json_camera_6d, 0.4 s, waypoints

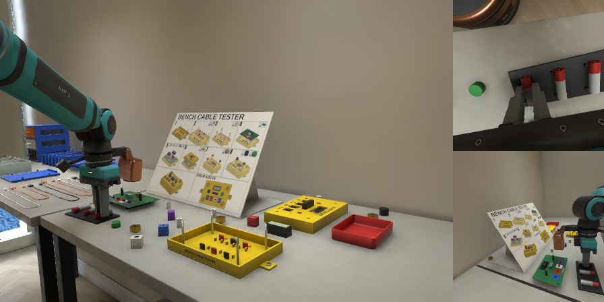R -325 157 872, 3 99 13, -81 -5 58, 13. Camera 281, -3 -99 -13
{"arm": {"position": [-0.325, 0.157, 0.872], "rotation": [-0.586, 0.121, -0.802, -0.810, -0.054, 0.584], "gripper": 0.013}}

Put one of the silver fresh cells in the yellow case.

{"arm": {"position": [-0.317, 0.126, 0.862], "rotation": [-0.586, 0.122, -0.801, -0.810, -0.054, 0.584], "gripper": 0.010}}
